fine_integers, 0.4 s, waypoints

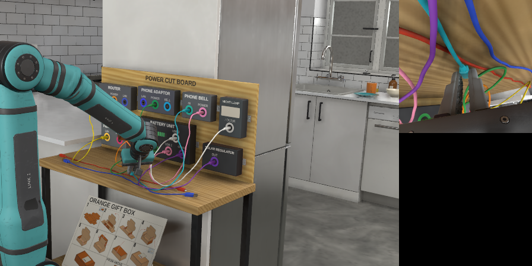R 568 222 21, 26 66 -71, -93 36 0, 10. Camera -525 -1259 545, 68 70 -20, 72 -69 4
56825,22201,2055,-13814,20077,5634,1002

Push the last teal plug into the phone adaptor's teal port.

44854,21765,10250,-11680,21303,4663,0
